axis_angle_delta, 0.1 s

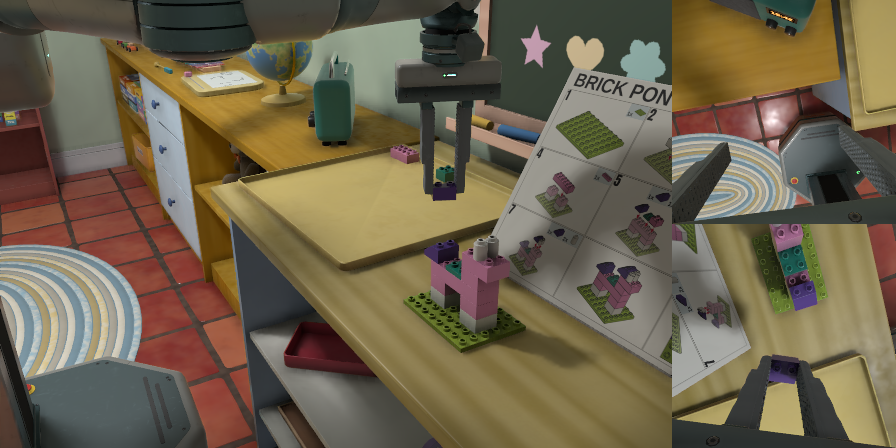R 590 -534 133, 0 1 -100, -91 42 0, 30. L 489 183 317, 0 0 -100, 0 -100 0, 128. Base. Camera 133 -1222 442, 36 84 -41, 91 -41 -5

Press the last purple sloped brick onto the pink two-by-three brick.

right position: -2.1 -6.2 1.4; rotation: -0.04 0.00 1.00 10.0; gripper: 0.0
left position: 0.0 0.0 0.0
base: 0.0 0.0 0.0
